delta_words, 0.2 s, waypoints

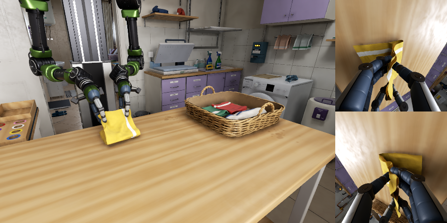R -270 296 673, 42 85 -32, -45 50 74, 0, tips 0 -5 147, 12 7 148, -12 6 148. L -188 296 734, 13 85 -51, 46 -50 -73, 0, tips 0 6 147, 12 -6 148, -12 -5 147. Base. Camera 1263, 0 36 93, 100 0 0

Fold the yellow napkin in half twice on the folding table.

R left 5 down 13 away 8 tipnear 3 tipright 2 open 1t500519490i500484492m500485493 L left 6 down 12 away 10 tipnear 3 tipright 2t500481490i500517492m500515493 B500500500
